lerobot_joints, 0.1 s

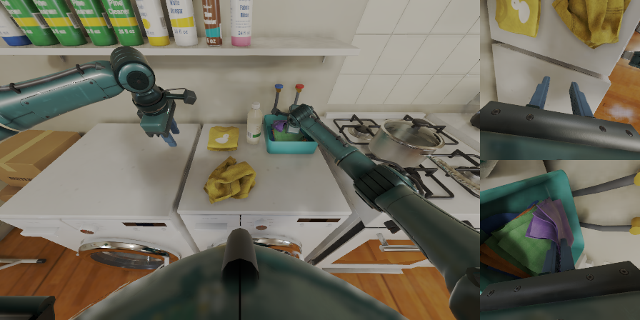R joints 60 18 -49 55 17 -53 -46, 759 -231 956, 78 -12 -61, 60 -13 79, 4. L joints 93 48 -83 107 80 -90 -31, 502 200 1067, 30 1 -95, -95 0 -30, 36. Torso joints 428. Base. Head 0 45. Camera 111 0 1358, 71 0 -71, 0 -100 0
{"right_j1.pos": 60.2, "right_j2.pos": 18.4, "right_j3.pos": -48.6, "right_j4.pos": 55.0, "right_j5.pos": 17.0, "right_j6.pos": -53.1, "right_j7.pos": -45.9, "right_grip.pos": 4, "left_j1.pos": 93.3, "left_j2.pos": 47.6, "left_j3.pos": -82.8, "left_j4.pos": 106.9, "left_j5.pos": 79.7, "left_j6.pos": -90.0, "left_j7.pos": -31.3, "left_grip.pos": 33, "t1.pos": 427.9, "forward.pos": 0.0, "left.pos": 0.0, "turn_left.pos": 0.0, "pan.pos": 0.0, "tilt.pos": 44.9}

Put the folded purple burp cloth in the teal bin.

{"right_j1.pos": 59.9, "right_j2.pos": 19.1, "right_j3.pos": -48.5, "right_j4.pos": 56.0, "right_j5.pos": 19.0, "right_j6.pos": -54.1, "right_j7.pos": -47.8, "right_grip.pos": 0, "left_j1.pos": 93.3, "left_j2.pos": 47.6, "left_j3.pos": -82.8, "left_j4.pos": 106.9, "left_j5.pos": 79.7, "left_j6.pos": -90.0, "left_j7.pos": -31.3, "left_grip.pos": 33, "t1.pos": 427.9, "forward.pos": 0.0, "left.pos": 0.1, "turn_left.pos": 0.0, "pan.pos": 0.0, "tilt.pos": 44.9}
